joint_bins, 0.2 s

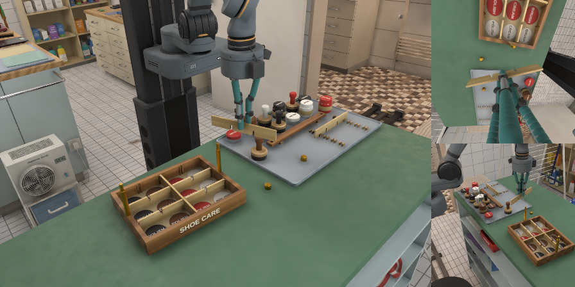R joints 12 9 24 107 -15 58 5, 540 -154 175, 0 1 -100, -67 -74 -1, 10. Torso joints 821. Base. Camera 1103 -699 602, -66 53 -53, 65 76 -5

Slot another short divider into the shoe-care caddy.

139 136 132 117 123 137 136 16 128 128 128 128
